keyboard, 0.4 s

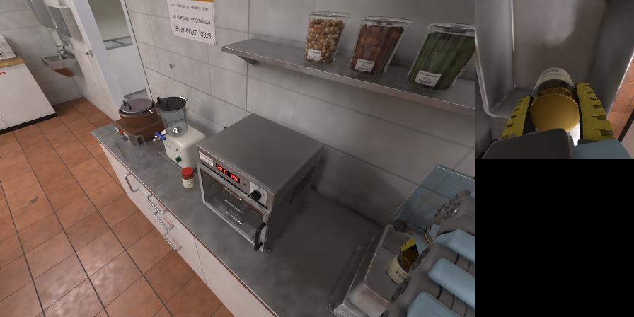R 499 635 260, 0 100 -1, -34 -1 -94, 65. Base. Camera 898, 0 66 76, 100 0 0

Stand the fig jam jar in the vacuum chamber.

> f63 w1 e2 x9
